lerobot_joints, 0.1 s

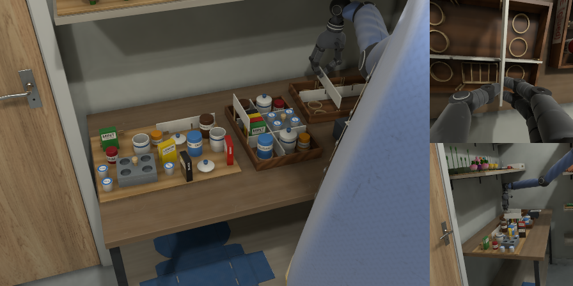R joints 32 41 54 40 -66 -90 -45, 621 -988 105, 9 6 -99, 67 74 11, 0, tips 0 -11 176, 15 10 177, -15 10 177. Torso joints 933. Base. Camera 2 521 1021, 48 -62 -63, -80 -60 -2
{"j1.pos": 32.2, "j2.pos": 40.6, "j3.pos": 54.0, "j4.pos": 40.1, "j5.pos": -66.1, "j6.pos": -89.9, "j7.pos": -45.0, "grip.pos": 0, "thumb_x.pos": 0.0, "thumb_y.pos": -11.2, "thumb_z.pos": 175.5, "index_x.pos": 15.2, "index_y.pos": 10.0, "index_z.pos": 177.3, "middle_x.pos": -15.2, "middle_y.pos": 10.2, "middle_z.pos": 177.0, "t1.pos": 932.7, "forward.pos": 0.0, "left.pos": 0.0, "turn_left.pos": 0.0}

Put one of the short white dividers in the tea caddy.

{"j1.pos": 31.8, "j2.pos": 40.9, "j3.pos": 53.1, "j4.pos": 39.5, "j5.pos": -65.1, "j6.pos": -88.6, "j7.pos": -45.5, "grip.pos": 0, "thumb_x.pos": 0.0, "thumb_y.pos": 11.7, "thumb_z.pos": 163.4, "index_x.pos": 15.2, "index_y.pos": -8.9, "index_z.pos": 168.4, "middle_x.pos": -15.2, "middle_y.pos": -7.6, "middle_z.pos": 169.1, "t1.pos": 932.7, "forward.pos": -0.2, "left.pos": -0.1, "turn_left.pos": 0.0}
